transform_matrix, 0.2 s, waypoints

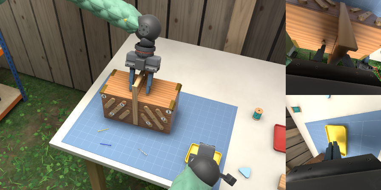R 1025 -141 41, 39 58 -71, -39 -60 -70, 4. L 872 111 164, -23 -35 -91, 83 -55 0, 51. Camera 690 -604 880, 18 68 -71, 97 -26 0
right matrix: 0.834 -0.394 0.385 1.025 -0.551 -0.596 0.584 -0.141 -0.001 -0.700 -0.714 0.041; gripper: 0.004
left matrix: 0.499 0.835 -0.231 0.872 0.758 -0.550 -0.350 0.111 -0.420 0.000 -0.908 0.164; gripper: 0.051

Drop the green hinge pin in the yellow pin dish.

right matrix: 0.834 -0.393 0.386 1.024 -0.551 -0.596 0.584 -0.141 0.001 -0.700 -0.715 0.041; gripper: 0.031
left matrix: 0.499 0.834 -0.235 0.872 0.755 -0.551 -0.354 0.111 -0.425 -0.001 -0.905 0.163
